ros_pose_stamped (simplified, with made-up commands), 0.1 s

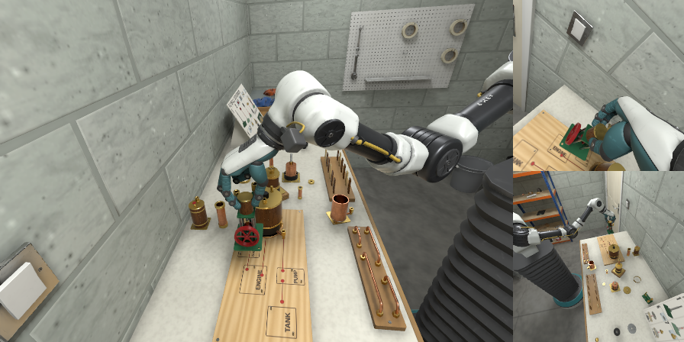R 688 -276 283, 1 0 -100, 89 -46 1, 21, tips 14 29 124, 23 62 125, 5 67 125, -10 43 56, -22 41 51. Base. Camera 811 99 592, -32 -79 -52, -91 41 -6
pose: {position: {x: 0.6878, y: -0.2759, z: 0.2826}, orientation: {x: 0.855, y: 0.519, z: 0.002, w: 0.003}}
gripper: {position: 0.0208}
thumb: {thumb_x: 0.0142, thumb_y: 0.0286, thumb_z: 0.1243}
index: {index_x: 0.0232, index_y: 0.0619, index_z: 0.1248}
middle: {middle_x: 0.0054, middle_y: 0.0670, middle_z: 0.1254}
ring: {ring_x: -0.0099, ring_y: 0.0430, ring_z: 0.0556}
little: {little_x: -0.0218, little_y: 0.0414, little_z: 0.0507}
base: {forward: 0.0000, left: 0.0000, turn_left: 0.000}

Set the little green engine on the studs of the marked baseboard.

pose: {position: {x: 0.6879, y: -0.2773, z: 0.2801}, orientation: {x: 0.855, y: 0.519, z: 0.002, w: 0.003}}
gripper: {position: 0.0064}
thumb: {thumb_x: 0.0159, thumb_y: 0.0507, thumb_z: 0.1172}
index: {index_x: 0.0217, index_y: 0.0524, index_z: 0.1216}
middle: {middle_x: 0.0054, middle_y: 0.0554, middle_z: 0.1213}
ring: {ring_x: -0.0100, ring_y: 0.0428, ring_z: 0.0556}
little: {little_x: -0.0214, little_y: 0.0414, little_z: 0.0508}
base: {forward: 0.0000, left: -0.0001, turn_left: 0.000}
